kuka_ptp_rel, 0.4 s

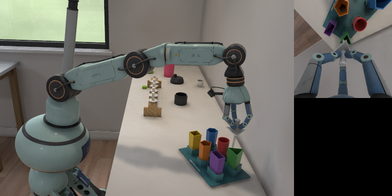R joints 19 53 23 -1 85 -48, 657 -249 210, 14 -13 -98, 87 48 6, 10, tips 0 -13 144, 10 7 143, -12 6 145. Torso joints 252. Base. Camera 345 -1156 673, -1 93 -38, 100 3 3

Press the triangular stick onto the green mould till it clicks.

PTP_REL {A1 0.20, A2 -3.05, A3 6.02, A4 0.10, A5 -2.14, A6 -0.30}
GRIP(0.0)
